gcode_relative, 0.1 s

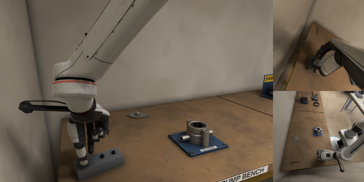R 595 254 63, 0 1 -100, 93 -36 0, 40, tips 21 35 176, 33 96 178, 9 97 178, -14 57 94, -30 55 85. Base. Camera 64 348 399, 85 -45 -26, -47 -88 -3

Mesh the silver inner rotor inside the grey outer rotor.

G91 G1 X0.0 Y0.0 Z0.0 A0.0 B0.0 C0.0 S32.7
M100 (thumb) 0.1 1.4 0.0
M100 (index) 0.0 -1.3 0.0
M100 (middle) 0.0 -1.3 0.0
